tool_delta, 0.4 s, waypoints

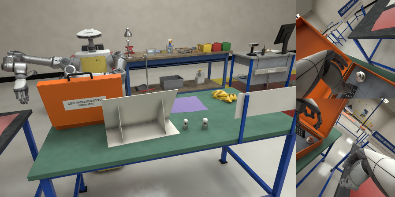R -852 469 1211, 0 100 0, 21 0 -98, 36, tips 14 25 134, 25 76 135, 6 77 135, -11 43 71. L -570 496 1151, 2 100 -5, 23 4 97, 54, tips 13 -15 134, 26 -86 135, 7 -85 135, -11 -43 70. Base. Camera 630, -2 38 93, 100 5 0

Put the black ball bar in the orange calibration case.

R501500499500500500499t500501500i500500500m500500500r500499500 L353583493497501483499t500499500i500500500m500500500r500500501 B500500500
